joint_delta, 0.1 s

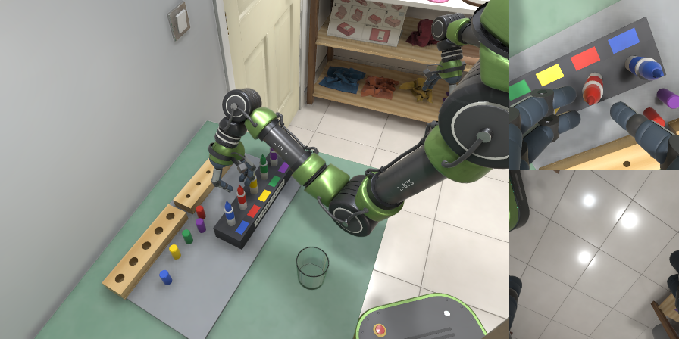R joints -3 55 20 2 -115 3, 660 -186 82, 0 0 -100, 100 0 0, 126, tips 0 -75 146, 12 74 147, -12 74 147. L joints 37 17 99 -38 -104 -125, 420 551 159, -9 -9 -99, -30 95 -6, 28, tips 0 23 145, 12 -24 147, -12 -19 146. Torso joints 674. Base. Camera -204 572 935, 64 -8 -76, -20 -98 -8

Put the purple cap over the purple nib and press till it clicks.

R500498505500498500500 L536511517531543428502t500501500i500501500m500496501 B500500500
